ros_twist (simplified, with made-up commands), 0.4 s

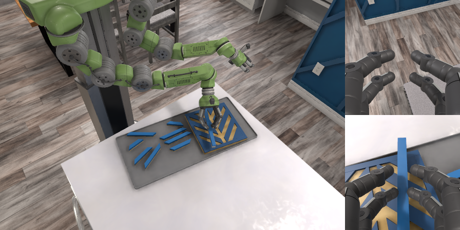R 596 83 94, 53 -51 -68, -69 -72 0, 22, tips 18 -19 147, 18 19 147, -18 14 145, -18 -14 145. L 536 547 124, 43 61 -67, 82 -58 0, 21, tips 18 19 146, 18 -19 147, -18 -19 147, -18 19 147. Base. Camera 893 -578 1108, -38 47 -80, 77 64 1

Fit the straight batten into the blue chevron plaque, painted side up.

right_twist: {linear: {x: 0.013, y: 0.109, z: -0.014}, angular: {x: 0.00, y: -0.01, z: 0.48}}
right_gripper: {position: 0.022}
right_thumb: {thumb_x: 0.000, thumb_y: 0.000, thumb_z: 0.000}
right_index: {index_x: 0.000, index_y: 0.000, index_z: 0.000}
right_middle: {middle_x: 0.000, middle_y: 0.000, middle_z: 0.000}
right_ring: {ring_x: 0.000, ring_y: 0.000, ring_z: 0.000}
left_twist: {linear: {x: 0.000, y: 0.000, z: 0.000}, angular: {x: 0.00, y: 0.00, z: 0.00}}
left_gripper: {position: 0.021}
left_thumb: {thumb_x: 0.000, thumb_y: 0.000, thumb_z: 0.000}
left_index: {index_x: 0.000, index_y: 0.000, index_z: 0.000}
left_middle: {middle_x: 0.000, middle_y: 0.000, middle_z: 0.000}
left_ring: {ring_x: 0.000, ring_y: 0.000, ring_z: 0.000}
cmd_vel: {linear: {x: 0.000, y: 0.000}, angular: {z: 0.000}}
